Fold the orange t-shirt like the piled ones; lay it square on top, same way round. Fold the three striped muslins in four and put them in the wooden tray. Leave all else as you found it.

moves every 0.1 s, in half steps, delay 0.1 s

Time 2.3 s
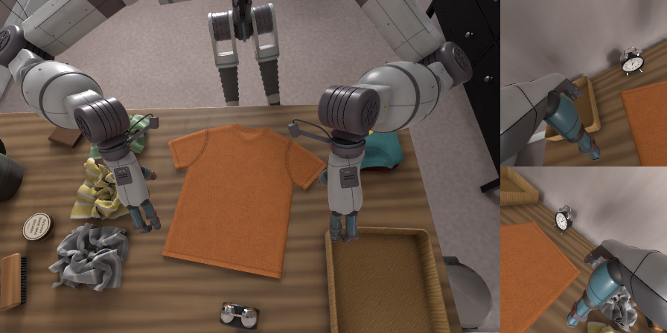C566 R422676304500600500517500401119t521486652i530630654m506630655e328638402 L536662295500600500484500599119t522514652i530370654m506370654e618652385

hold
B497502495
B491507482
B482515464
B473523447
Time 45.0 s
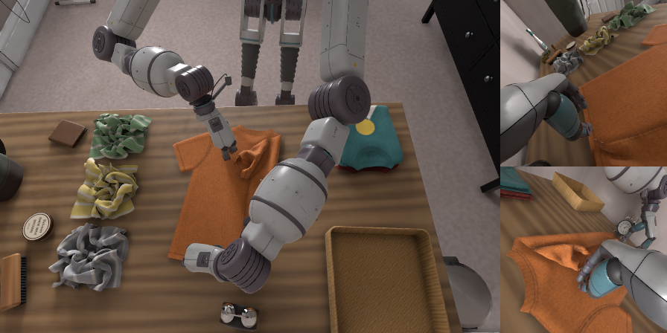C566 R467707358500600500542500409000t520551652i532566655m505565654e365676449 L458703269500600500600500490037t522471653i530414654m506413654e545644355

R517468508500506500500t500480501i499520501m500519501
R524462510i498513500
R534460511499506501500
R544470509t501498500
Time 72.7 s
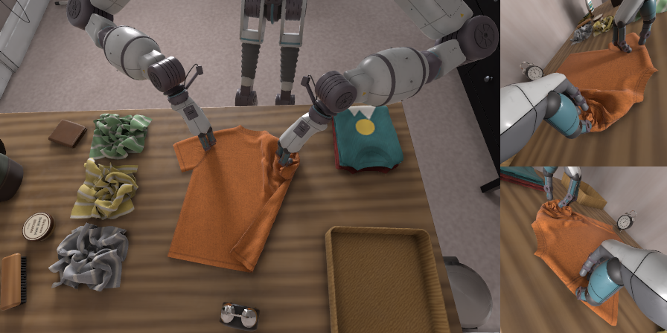C566 R447710371500600500550500413026t522535653i530583654m506581654e347660470 L520701351500600500574500567024t521464653i530420655m506420654e645655414

L500512500
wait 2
Lt500498500i500503500m500501500
Lt500495500i500506500m500504500
Li500506500
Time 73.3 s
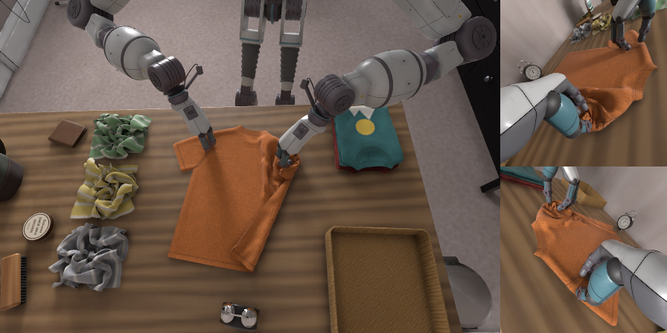C566 R447710371500600500550500413026t522535653i530583654m506581654e347660470 L519705351500600500575500567023t521464653i530420655m506420654e645657414

Lt500495500i500506499m500504500
Lt500496500i500506499m500504500
Lt500496500i500505500m500504500
Lt500496500i500504500m500505500
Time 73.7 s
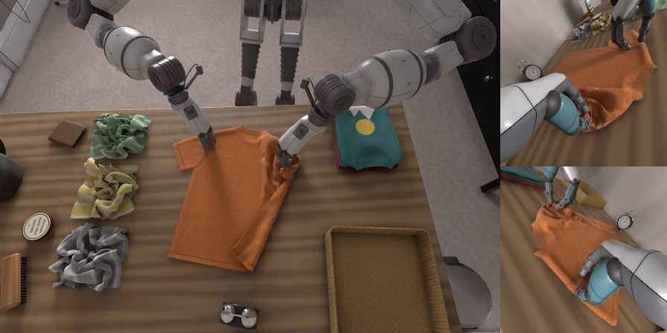C566 R447710371500600500550500413026t522535653i530583654m506581654e347660470 L519705351500600500575500567010t521458653i530429654m506425654e645656414

Lt500496500i500504500m500505500
Lt500495500i500505500m500505500
Lt500495500i500505500m500505500
Lt500495500i500505500m500505500
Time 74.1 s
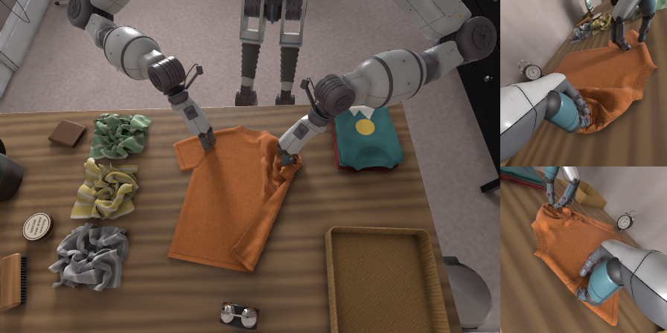C566 R447710371500600500550500413026t522535653i530583654m506581654e347660470 L519705351500600500575500567000t522453653i530434655m506431654e645656414

Lt500495500i500505499m500505500
Lt500493500m500505500
Lt501490497i499507498m500502499
Lt503475490i499517493m500507496
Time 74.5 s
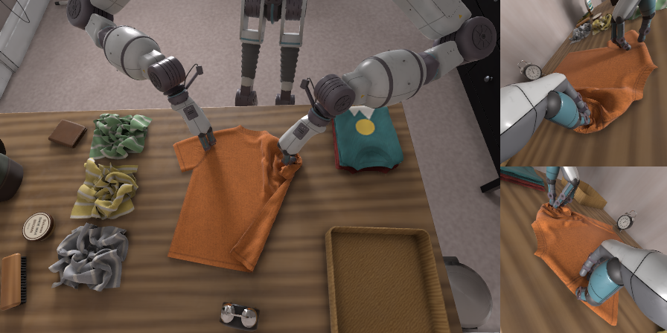C566 R447710371500600500550500413026t522535653i530583654m506581654e347660470 L519705351500600500575500567000t521451655i530436655m506437655e645656414

Lt504463482i498526488m501512493
Lt505460481i498527487m501513493
hold
hold
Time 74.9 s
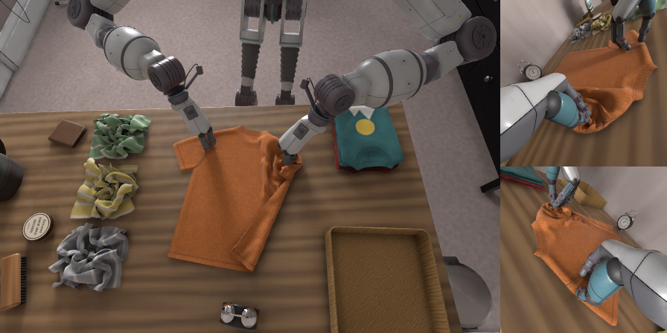C566 R447710371500600500550500413026t522535653i530583654m506581654e347660470 L519705351500600500575500567000t521447653i531437655m505439654e645656414

hold
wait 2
L501496499
L504490499501502501500
L508484497501504501500
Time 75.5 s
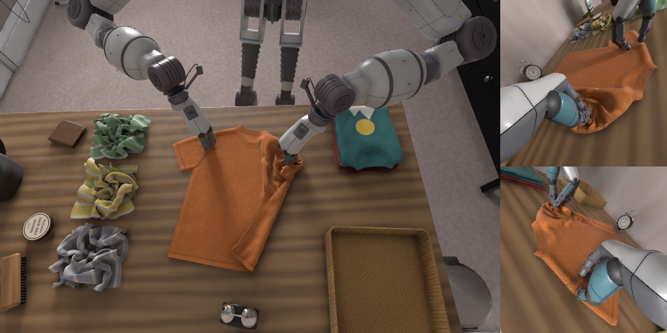C566 R447710371500600500550500413026t522535653i530583654m506581654e347660470 L520704351500600500575500567000t520446653i530437655m504439654e645656414

L513480498500506500500
L517478497500508500500
L520476497500510500500
L523478494501512501500
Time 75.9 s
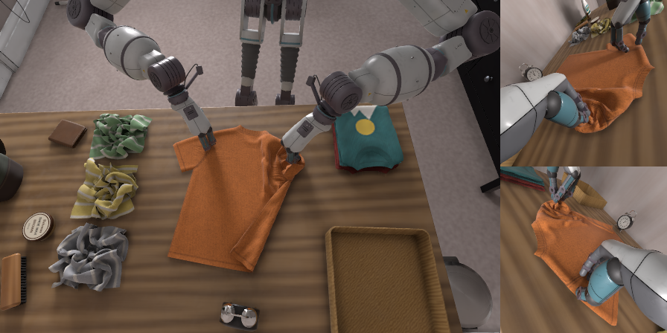C566 R447710371500600500550500413026t522535653i530583654m506581654e347660470 L522700351500600500578500563000t520446653i530437655m504439654e647653414

L525482494501512501500
L530486492500514500500
L530490492500516500500
L530492492500516500500
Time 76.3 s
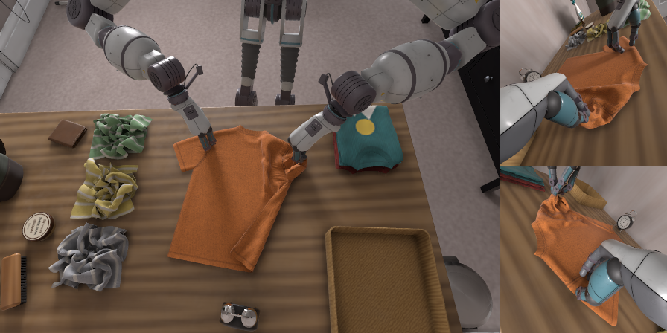C566 R447710371500600500550500413026t522535653i530583654m506581654e347660470 L528697349500600500583500556000t520446653i530437655m504439654e651646415

L530494492501516501500
L530496492500516500500
L525496494500514500500
L520498497500510500500
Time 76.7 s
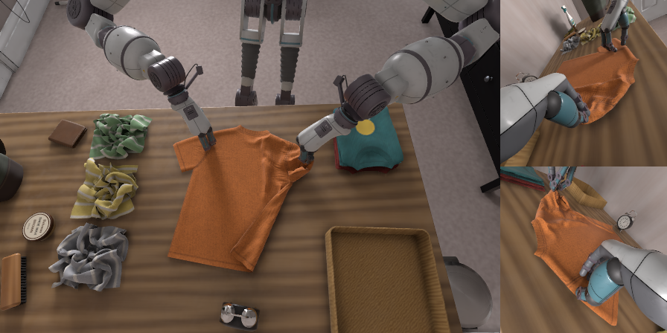C566 R447710371500600500550500413026t522535653i530583654m506581654e347660470 L533696348499600500588501547000t520446653i530437655m504439653e655640417

L514498497501506501500
L508498497501504499500
L504498499501502499500
L500500500
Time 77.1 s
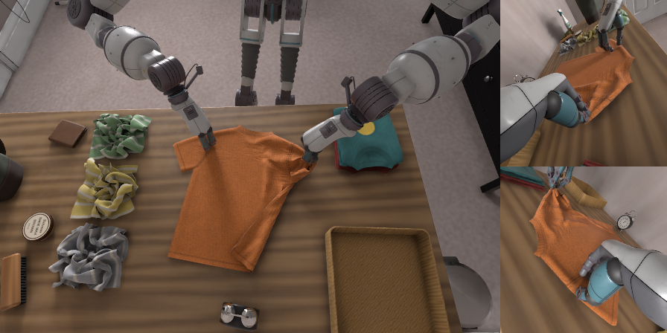C566 R447710371500600500550500413026t522535653i530583654m506581654e347660470 L536695347500600500591500542000t520446653i530437655m504439653e656637418

hold
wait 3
L501504501
L506508503
L510512504
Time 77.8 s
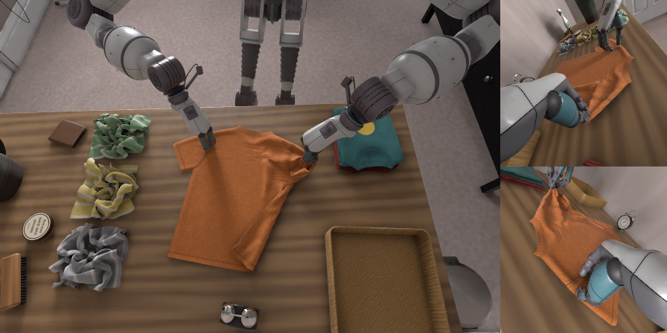C566 R447710371500600500550500413026t522535653i530583654m506581654e347660470 L536695348500600500591500542000t520446653i530437655m504439653e656637418

L511514505
L513518507
L513522507
L514524505
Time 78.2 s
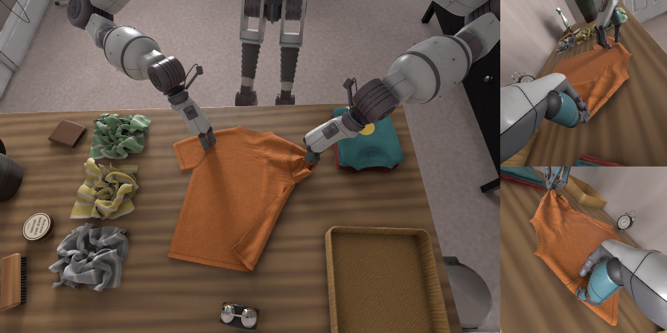C566 R447710371500600500550500413026t522535653i530583654m506581654e347660470 L538699349500600500591500542000t520446653i530437655m504439653e657636420

L514524505
L514524505
L511522505
L510522504499500499500
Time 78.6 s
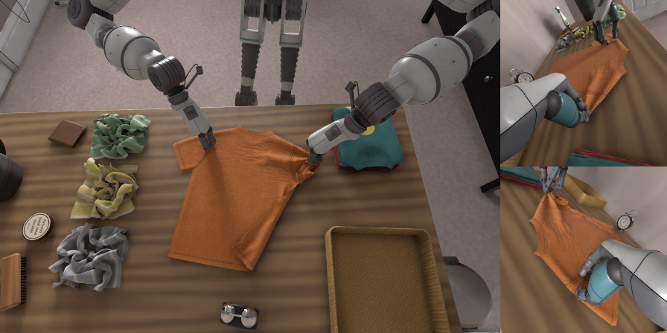C566 R447710371500600500550500413026t522535653i530583654m506581654e347660470 L541703350500600500591500542000t520446653i530437655m504439653e659635422

L507520504
L506518503
L504512501
L503506500
